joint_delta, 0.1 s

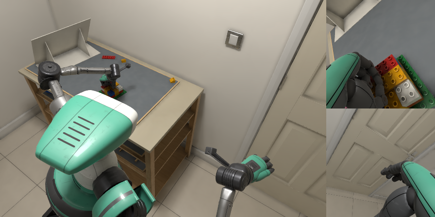R joints 136 92 -83 122 -96 79 -149, 467 -360 329, 27 0 -96, 96 1 27, 96, tips 15 -12 123, 21 106 124, 4 106 125, -13 107 122, -28 104 102. L joints 30 106 -34 108 65 -85 117, 387 585 57, 2 0 -100, 16 -99 0, 0, tips 17 -40 104, 20 -50 105, 7 -44 66, -10 -42 58, -22 -41 53. Torso joints 173. Base. Camera -16 -516 1071, 41 55 -73, 82 -57 2

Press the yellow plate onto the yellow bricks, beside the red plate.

L488480495485490508496500t502487495i502512494m500499498r500499498l500499498 T499 B500500500
